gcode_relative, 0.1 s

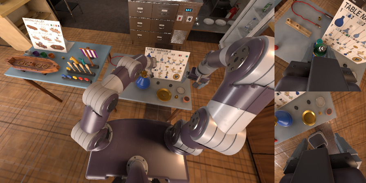R 379 -318 396, 13 -5 -99, -36 -93 0, 94. L 628 -34 275, 62 16 -77, 26 -97 1, 43. Base. Camera 8 0 933, 49 2 -87, 4 -100 0

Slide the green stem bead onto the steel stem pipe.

T2 G91 G1 X-0.8 Y0.0 Z-8.3 A0.0 B0.0 C0.0 S32.8
